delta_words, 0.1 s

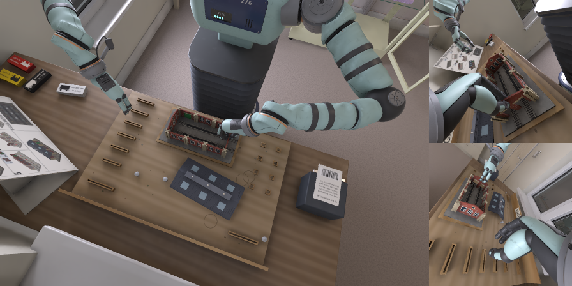R -248 599 380, 0 100 0, 66 0 -75, 21, tips 12 23 104, 18 56 106, 4 56 105. L 74 667 315, -3 100 -1, 98 2 -20, 0, tips 13 -31 104, 17 -42 105, 3 -44 105. Base. Camera 758, 4 92 40, 100 -4 0

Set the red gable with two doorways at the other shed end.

R right 0 open 1t500499500i500500500m500500500 L up 1 near 1 tipaway 0t500501500i500499500m500499500 B500500500
